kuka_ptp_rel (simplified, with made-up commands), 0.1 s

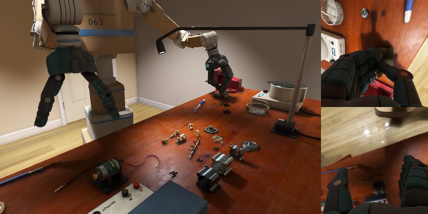R joints 52 14 58 16 -108 -82, 661 -242 888, 0 0 -100, 0 100 0, 156, tips 0 -96 181, 43 93 184, 14 93 184, -14 93 184, -43 93 184. L joints -5 55 106 39 -79 47, 441 547 824, 31 21 -93, -78 -51 -37, 0, tips 0 20 178, 43 -6 183, 14 -6 183, -14 -6 183, -43 -6 183. Torso joints 527. Camera 1247 -300 1094, -83 46 -33, 48 87 0

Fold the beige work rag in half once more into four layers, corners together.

L: GRIP(22.9)
L: SET_thumb({thumb_x 0.0, thumb_y 3.6, thumb_z 1.0})
L: SET_index({index_x 0.0, index_y -2.3, index_z -0.8})
L: SET_middle({middle_x 0.0, middle_y -2.2, middle_z -0.8})
L: SET_ring({ring_x 0.0, ring_y -2.2, ring_z -0.8})
L: SET_little({little_x 0.0, little_y -2.3, little_z -0.8})
